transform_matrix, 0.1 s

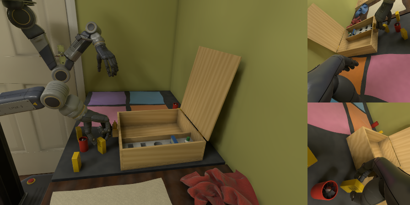R 431 -202 57, 16 -20 -97, 78 62 0, 28, tips 15 25 125, 24 68 126, 7 68 125, -10 40 66, -22 39 60. L 433 182 223, 0 0 -100, -57 82 0, 96, tips 15 12 123, 21 -106 124, 4 -106 125, -13 -107 122, -28 -104 102. Base. Camera 509 -787 469, 19 90 -40, 98 -18 5
right matrix: -0.603 0.781 0.162 0.431 0.756 0.624 -0.196 -0.202 -0.255 0.004 -0.967 0.057; gripper: 0.028; thumb: 0.015 0.025 0.125; index: 0.024 0.068 0.126; middle: 0.007 0.068 0.125; ring: -0.010 0.040 0.066; little: -0.022 0.039 0.060
left matrix: -0.818 -0.575 -0.003 0.433 -0.575 0.818 -0.003 0.182 0.004 -0.001 -1.000 0.223; gripper: 0.096; thumb: 0.015 0.012 0.123; index: 0.021 -0.106 0.124; middle: 0.004 -0.106 0.125; ring: -0.013 -0.107 0.122; little: -0.028 -0.104 0.102
base: 0.000 0.000 0.000

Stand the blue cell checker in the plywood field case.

right matrix: -0.602 0.782 0.162 0.432 0.756 0.624 -0.197 -0.202 -0.255 0.003 -0.967 0.055; index: 0.024 0.068 0.125; little: -0.021 0.039 0.059
left matrix: -0.818 -0.575 -0.003 0.434 -0.575 0.818 -0.003 0.182 0.004 0.000 -1.000 0.223
